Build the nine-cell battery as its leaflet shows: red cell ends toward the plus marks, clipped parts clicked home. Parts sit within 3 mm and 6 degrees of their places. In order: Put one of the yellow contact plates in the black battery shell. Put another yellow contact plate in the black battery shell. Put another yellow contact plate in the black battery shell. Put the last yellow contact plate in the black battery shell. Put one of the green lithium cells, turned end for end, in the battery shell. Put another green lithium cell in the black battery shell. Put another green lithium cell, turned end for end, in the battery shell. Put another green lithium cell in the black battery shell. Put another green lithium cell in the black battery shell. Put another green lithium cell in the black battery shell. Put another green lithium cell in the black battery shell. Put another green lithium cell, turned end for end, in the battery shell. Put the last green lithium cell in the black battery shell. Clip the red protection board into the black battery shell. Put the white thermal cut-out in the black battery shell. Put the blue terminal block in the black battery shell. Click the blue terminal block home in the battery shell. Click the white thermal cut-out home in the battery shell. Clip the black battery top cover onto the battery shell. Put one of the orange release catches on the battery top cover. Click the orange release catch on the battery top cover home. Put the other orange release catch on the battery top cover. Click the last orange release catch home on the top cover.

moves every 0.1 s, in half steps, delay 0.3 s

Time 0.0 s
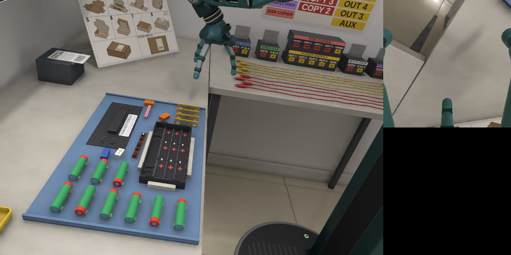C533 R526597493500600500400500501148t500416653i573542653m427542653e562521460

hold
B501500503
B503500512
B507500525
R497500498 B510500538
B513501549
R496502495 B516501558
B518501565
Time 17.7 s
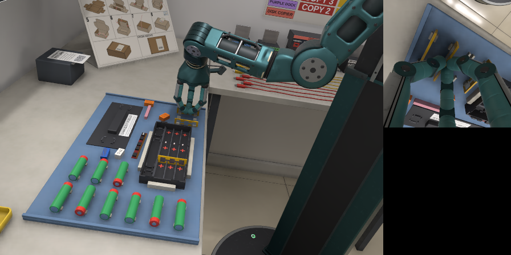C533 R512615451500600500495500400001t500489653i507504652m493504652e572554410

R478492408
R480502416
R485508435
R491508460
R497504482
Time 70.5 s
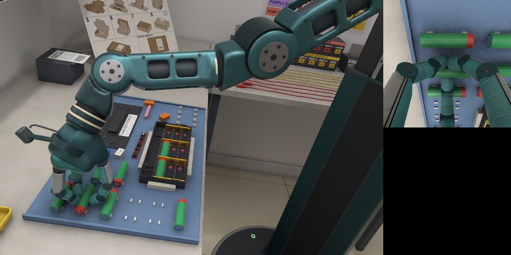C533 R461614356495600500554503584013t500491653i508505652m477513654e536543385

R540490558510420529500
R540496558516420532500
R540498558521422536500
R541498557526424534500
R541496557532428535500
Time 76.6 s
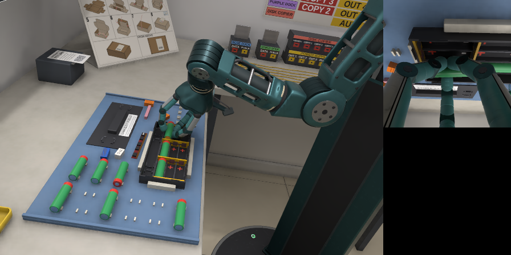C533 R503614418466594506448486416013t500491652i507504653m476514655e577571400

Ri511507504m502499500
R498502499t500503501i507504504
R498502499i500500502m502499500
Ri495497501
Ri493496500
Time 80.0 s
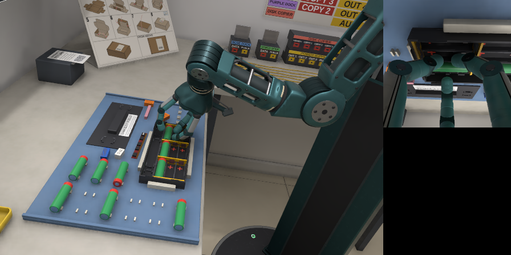C533 R503614418466594505448486416025t500485653i513508654m472516655e577571400

Ri497499497
Ri502501499
Ri504503499
R497498501i505503499
R498486499501500505500
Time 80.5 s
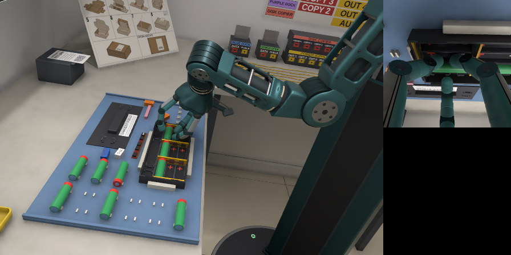C533 R503614418467594505448486416024t500485653i512507654m472516655e577571400

R500474500502500508500i500500499
R503466499501500510500i497499499m499501499
R503466499501500510500m498501499
R502478501500500507500
R500494500501500503500t500499500m498501499
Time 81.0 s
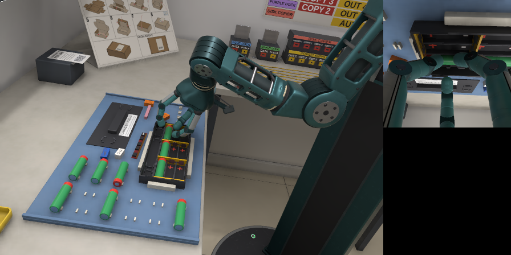C533 R502610418463592506448485416027t500485653i516509653m472516655e578572399

hold
hold
hold
R500498500e497506501
Re493514500
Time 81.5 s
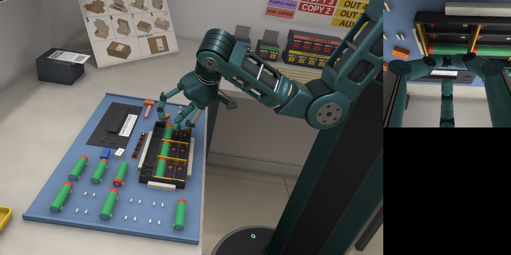C533 R502606418459591507449483415028t500484653i514508653m470517653e580572399

Re491520499
R500500500e493520500
Re493516500
hold
hold
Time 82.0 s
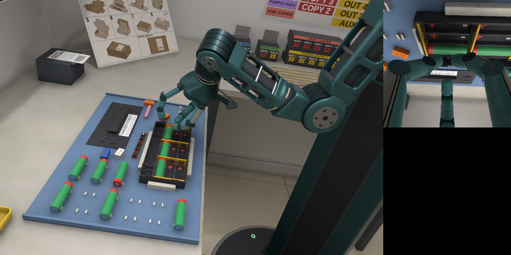C533 R502606418459591507449483415028t500484653i514508653m470517653e579575399

hold
hold
R487502487508484495500
R471502474515466490500
R455502462520448486500
R447502452522436483500
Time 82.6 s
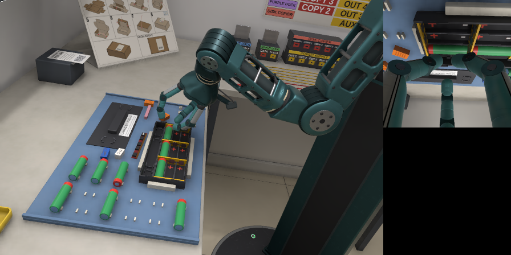C533 R502606418459591507449483415028t500484653i514508653m470517653e578577399

R443500448523430481500
R439500445521426480500
R439502445518424481500
R439502445516422484500
R439502445514422485500
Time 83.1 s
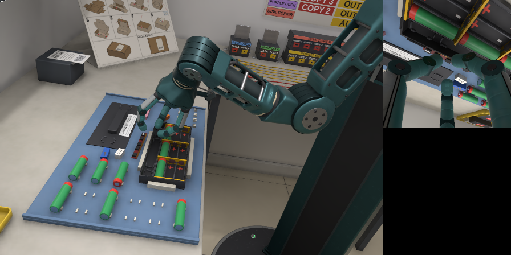C533 R490607408469595505496504400028t500484653i514508653m470517653e569574395

R440502444512422484500
R439500445507422483500
R439500445505422484500
R442502449504424486500
R445502451501428487500
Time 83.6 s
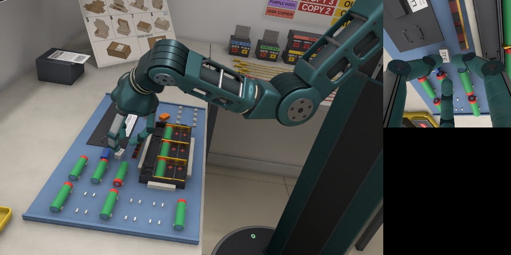C533 R474607393485599503565513425028t500484653i514508653m470517653e557567390

R456500460499442490500
R466500471498456492500
R481500484498476496500
hold
R502500501497500501500
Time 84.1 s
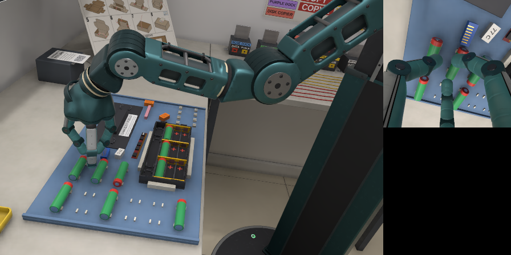C533 R459608380498600502599502483028t500484653i514508653m470517653e542555388

hold
hold
Rt500489500i502501500m508495500
Rt500490499m507496501
Rt500489499m507496501
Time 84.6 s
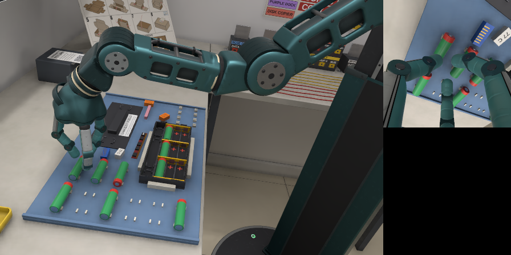C533 R456608378500600500600500494028t500484653i514508653m470517653e539552388

Rt500489500m508495500
Rm509495499
hold
hold
Rt500499500
